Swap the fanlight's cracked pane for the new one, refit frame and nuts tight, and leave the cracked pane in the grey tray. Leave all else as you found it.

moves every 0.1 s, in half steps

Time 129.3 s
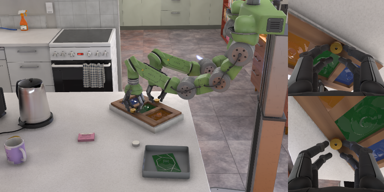C524 R515712708500600500401501486033t518475647i518524647m482518645r482481645e587671721 L484712678500600500406500533034t518526647i518475647m482485644r482515644e553671652

R486498491500384500500i500501500r500495502 L485498499500384500500m500492502r500508502
R489498488500384500500i500501500m500504501e491472497 L485498495500384500500r500505502e491488501
R492498485500384500500r500498500 L486498491500384500500m500497501r500503501
R495498484500386500500 L489498490500384500500
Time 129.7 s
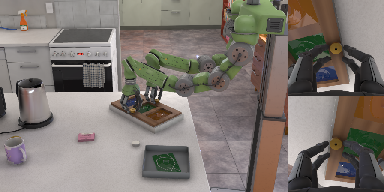C524 R511712706500600501452501412036t518474647i518526647m482525646r482475647e586665720 L480712677500600500417500445037t518527647i518474647m482475646r482525647e551667652

R499498483498386499500r500499500 L492498487500384500500
R503498484498386499500 L494498485499386502500
R506498483499384502500 L497498484499386502500
R510498484499384502500 L501498484500384500500
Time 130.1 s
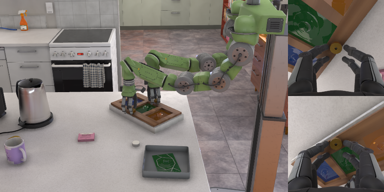C524 R511712703500600500531500405036t518474647i518526647m482526646r482474647e586662719 L478712674500600500483500401037t518527647i518473647m482474647r482525647e550664651

R513498485500384500500 L506498483500384500500
R515498488500384500500 L508498482500384500500
R516500491500386500500 L511498485500386500500
R517500493500384500500e511494499 L515498488500384500500e504494495
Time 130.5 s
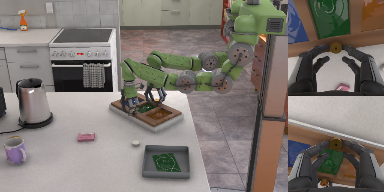C524 R513712700500600500591500458036t518474647i518526647m482526646r482474647e588659719 L479712671500600500561500421037t518527647i518473647m482474647r482525647e552661649

R520498498500384500500 L516498489500384500500
R521498501500384500500e512512502 L518498491500384500500
R520498504500384500500 L520498496500384500500
R518500508500384500500e509518503 L521498501500384500500
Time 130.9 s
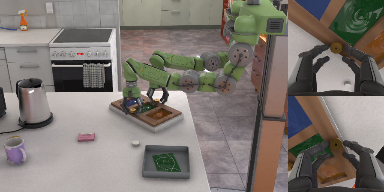C524 R517712700500600500592500538036t518474647i518526647m482526646r482474647e591660719 L482712669500600500600500491037t518527647i518473647m482474647r482525647e556660647

R515498511500384500500e509516505 L520498504500384500500
R515500513500386500500 L519498506500386500500
R509498516500384500500e506506506 L516498510500386500500
R509500516500392500500 L515500511500392500500
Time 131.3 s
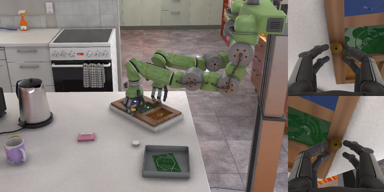C524 R519712702500600500535500594036t518474647i518526647m482526646r482474647e594662720 L485712670500600500575500566037t518527647i518473647m482474647r482525647e559657647

R504498512500430500500e499506504 L510498508500430500500
R503498505500472500500e496506501 L505498504500472500500e499488502
hold
L500498500500500500500
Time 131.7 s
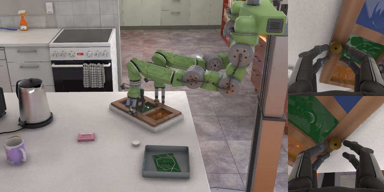C524 R520712704500600500505500600036t518474647i518526647m482526646r482474647e594663721 L486712671500600500551500586037t518527647i518473647m482474647r482525647e560655648

L503498499
Rt500503500i500497500m500498500r500503500 Lt500496500i500504500m500503500r500497500
R503498499500508500500t500506500i500495500m500495500r500505500 L503498499500508500500t500494500i500506500m500506500r500495500
R503498497500518500500r500505500 L499500496500518500500t500494500r500495500
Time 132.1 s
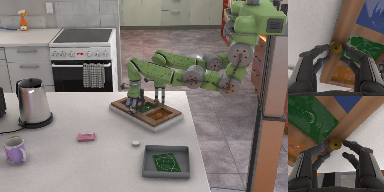C524 R520712704500600500507500600032t518477647i518524647m482524646r482476647e594663721 L486712671500600500552500585031t518523647i518476647m482476647r482523647e560655647

R502498494500538500500t500505500i500495500m500495500r500505500 L497500495500538500500t500495500i500506500m500506500r500495500
R499500491500560500500t500500499i500495500m500496500r500504500 L496498492500560500500t500494498i500507498m500507498r500494498
R496500488500582500500t500509497i500489497m500490497r500511497 L492498491500580500500t500486494i500519492m500518492r500482493
R494500487500598500500t500515494i500481492m500482493r500518492 L488498492500594500500t500479490i500530485m500527486r500473486
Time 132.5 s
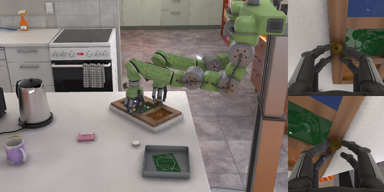C524 R519712702500600500537500593026t518478647i518521647m482520646r482481647e593665720 L485712670500600500576500565025t518521647i518479647m482483646r482518646e559656647

R492498487500606500500t500521492i500473488m500476489r500525488 L487498494500600500500t500478490i500530485m500524488r500476488
R491498489500608500500t500521491i500471486m500479490r500521489 L487498496502604501500t500476490i500531485m500516492r500483492
R488498492500610500500i500471486m500486493r500514493 L487498500501604503500
R487498496502610501500t500518492i500474488m500489495r500510495 L487496502499602502500
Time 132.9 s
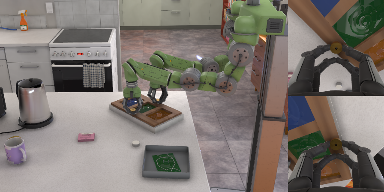C524 R517713700500600500594500534022t518481646i518520646m482506641r482495641e589669719 L482713669500600500600500491022t518519646i518481646m482495641r482506641e556658647

R488498498502608501500t501516493i500477489m500492496r500508496 L487496506499602502500t500479491i500529487m500513493r500486493
R487498502500608500500t501515494i500478491m500494497r500506497 L489496509500604500500t500481492i500526489m500511495r500489495
R488498504499608502500t500514495i500480492m500495498r500505498 L491498509500604500500t500483494i500523491m500508497r500492497
R489498507499608502500i500479491m500494497e483506501 L492498512500602500500t500485494i500522492m500506498r500494497
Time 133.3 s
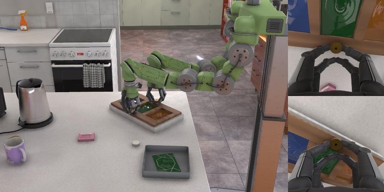C524 R513713700500600500591500459023t519481646i518520646m482507641r482495641e585672718 L479712670500600500568500427022t518519646i518480646m482494641r482506642e553660649

R490498511500608500500t500515494 L496498513500602500500t500486495i500520493m500505498r500495498
R492498512500610500500e484500503 L499498515502602501500t500488496i500517494m500502499r500498499
R493498515500610500500t500514495i500480492m500495498r500505498 L501498515502602501500t500490497i500515495m500501500r500500499
R497498516500608500500e494498506 L503498516500604500500t500491497i500513496m500498501r500502501
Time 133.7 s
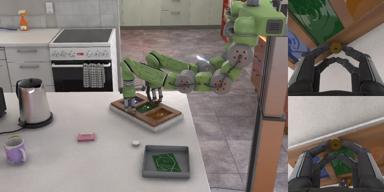C524 R511713702500600500536500407023t518481646i518520646m482507641r482494641e583673719 L478712673500600501502501400023t518519646i518480646m482494642r482507642e551662650

R501498517500608500500i500481492 L508498515500604500500t500492497i500512496m500498501r500502501
R503498516500608500500m500496498r500504498e500496506 L510498514500604500500i500511496m500497501r500503501
R507498517500610500500t500513495i500482493e502496507 L513498513500602500500t500493498i500510497m500497501
R509498516500610500500m500497498r500503498 L513498511500602500500
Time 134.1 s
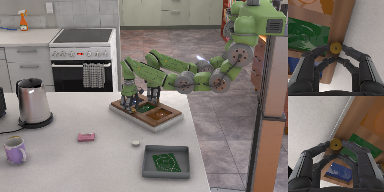C524 R511713706500600500461500408023t518481646i518520646m482507642r482494641e584673720 L479712676500600500434500425024t519520647i518480647m482491643r482510643e551664652

R513498513502608501500t500512495e508496507 L516498508500602500500t500491497i500513496m500501500r500498500e504524506
R513498511502608501500r500503499e511492506 L517498506500604500500t500490497i500515496m500503499r500497499e501514503
R516498508500608500500t500514495i500480492m500495498r500505498e513494504 L518498504500604500500
R517498506499608502500t501516493i500477490m500492496r500508496e511502504 L519498500500602500500t500491497i500513496m500501500r500499500e502504501
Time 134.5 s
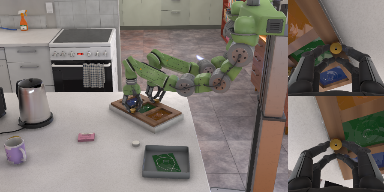C524 R514713708500600500408500461023t518480646i518520646m482507641r482494641e587672721 L482712678500600500401500488024t519519647i518480647m482492643r482508643e552668652

R518498504500610500500t501518493i500475489m500490495r500510495e511502504 L518500497502602501500t499493497i501511496m500497501r500503501
R519498500500602500500 L516500495502596501500t499494498i501508497m500495502r500505502
R513498500500566500500 L512500496500564500500t499495499i501507498m500494502r500506502
R506498500500528500500 L506498500500526500500t499494498i501508497m500497501r500503501
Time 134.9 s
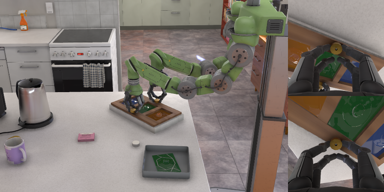C524 R517713708500600500403500525023t518481646i518520646m482507641r482495641e589674721 L484712677500600500412500548025t519520647i518480647m482489644r482512644e554671652

Rt500515494i500479491m500494497r500505497 Lt499490497i501513496m500504499r500496499
R502498501 Li501513496m500506498r500495498e497512501
Lt500489496i501514495m500506497r500494497
Rt501516494i500478491m500493497r500507497 Lt500491497i501511496m500502499r500498499
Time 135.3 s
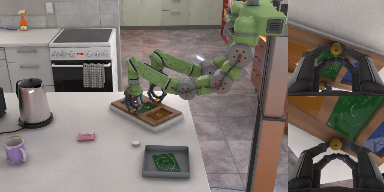C524 R517713708500600500404500527023t517480646i518520646m482507641r482495641e589674721 L484712677500600500413500550023t519520647i518481646m482492643r482508643e554672652

R502498501499504502500t501517493i500476489m500491496r500509496 L504498501500502500500t500493498i501507498m500496501r500504501
R504498499499516502500 L506498500500514500500t499494498i501506498m500494502r500506502
R505498497500530500500 L508498501500528500500i501506498
R507498498500538500500 L509500499500536500500i501507498m500498501r500502501
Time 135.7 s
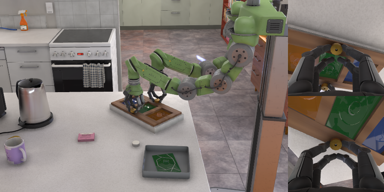C524 R517713708500600500407500537023t517480646i518519646m482506641r482495641e589675721 L485712677500600500419500559023t519520647i518481646m482488644r482512644e554672652

R507498498500538500500 L509500499500536500500t499489496i501511496m500504498r500495498
R504498499502526501500t502520491i499474488m500489494r500511494 L508498501500524500500t499485495i501517494m500511496r500489496
Rt501519492i499475488 Lt500484494i501518493m500512495r500488495
Rt500513496i499483494m500496499r500504499 L506498502t500486495i501518494m500508497r500492497
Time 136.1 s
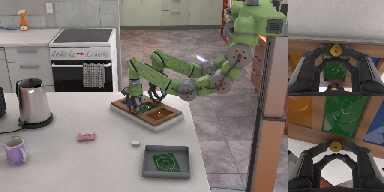C524 R517713707501600501415500553020t519481646i518517645m482506641r482495641e589676721 L485712676500600500431500572021t519519647i518482646m482494642r482506642e555673651

Rt500515494i499481492m500494497r500506497 Lt499490496i502513496m500501500r500499500
Rt500512495i499485494 Lt499493498i501508498m500499501r500501501
Rt500504498i500494498m500497498r500502498 Lt500498499i500503499m500500499r500500499
R504496501t500499500i500501500m500500499r500500499 L504496501t501500500i500499500m500500499r500500499
Rt500499500m500501500r500499500 Lt500501500m500500499r500500499
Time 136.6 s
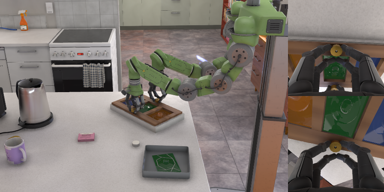C524 R518713708500600501415500553022t519480646i518518645m482507641r482494641e589675721 L485712676500600500430500572023t519520647i518481647m482493642r482507642e555673651

R504494501t500498500i500502500m500502500r500499500 L504494501t500501500i500498500m500498500r500502500
R502490501m500502500r500498500 L503490499t500502499i500498499m500498500r500503500
R504482501499500502500t500494500i500506500m500508502r500491502 L503480499t500505500i500494500m500491502r500509502
R509466505498502506500t500489500i500512501m500518504r500480504 L508466494503500505500t499511500i500489500m500482504r500517504
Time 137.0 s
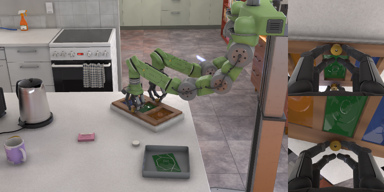C524 R518711708500600501415500553027t519477646i518521645m482510641r482491641e589674721 L485711676500600500430500572028t519523646i518478646m482490642r482511642e555672651

R518452510499502510500t500484501i500517501m500525505r500474505 L515450486503500511500t499515500i500484500m500476504r500523504
R527440520499500516500t500489501m500522504r500478504 L525440475504500518500t499512500m500478503r500521503
R535434527497500522500t500494500r500486502 L532434468507500523500t500507500i500492500m500485501r500515501
R542432531497500527500m500507500r500493501 L536432461509500528500
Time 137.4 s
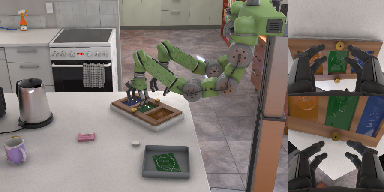C524 R521701711491600499416493553056t519463647i518536646m482533647r482467646e597673724 L488701673490599503431491572056t518536647i518464646m482468646r482532646e562673648

R544434534497500528500 L537434460509500530500
R535446527498500525500r500498500 L530446466508500526500
R523464520499500516500m500501500 L520462477505500516500m500499500r500501500
R509482509 L508482488502500507500
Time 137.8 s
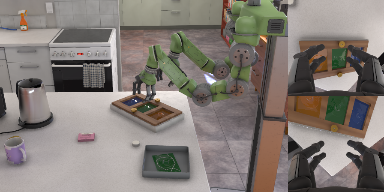C524 R529688717471596497419477554059t519462646i518537646m482537646r482463647e607675726 L495688666470595509435472570059t518538647i518462646m482463646r482537646e571677643

R503494505 Le519482494
R500500500500500500500 L500500500500500500500
hold
hold
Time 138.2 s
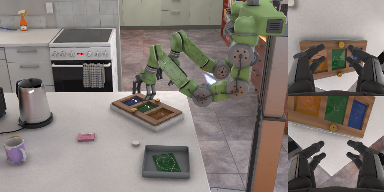C524 R528688717471596497419477554059t519462646i518537646m482538646r482462647e607675726 L494687665469595510435472570059t518538647i518462646m482462646r482538646e571677643

L504498499
hold
R502500501
R502500501 Le516482495
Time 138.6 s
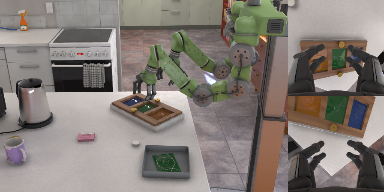C524 R529687717471595497419477554059t519462646i518537646m482538646r482462647e608675726 L495687665469595509435472570059t518538647i518462646m482462646r482538646e571677643

Le516482495
hold
hold
hold
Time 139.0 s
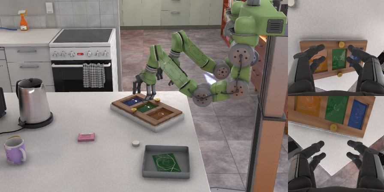C524 R529687717471596497419477554059t519462646i518537646m482538646r482462647e608675726 L495687665469595509435472570059t518538647i518462646m482462646r482538646e571677643

hold
hold
hold
hold
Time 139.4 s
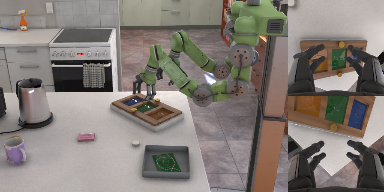C524 R529687717471596497419477554059t519462646i518537646m482538646r482462647e608675726 L495687665469595509435472570059t518538647i518462646m482462646r482538646e571677643

done
